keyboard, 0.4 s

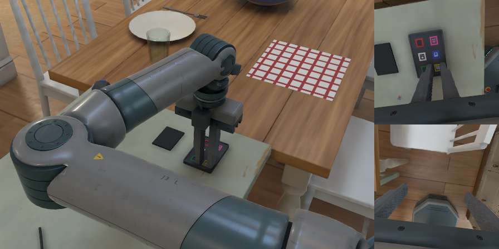R 642 468 656, 0 100 0, 88 0 -47, 128. L 52 648 654, 0 100 0, 88 0 -47, 17. Camera 666, 1 64 77, 100 -2 0

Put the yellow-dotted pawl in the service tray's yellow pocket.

L> a1 r9 e1 z5
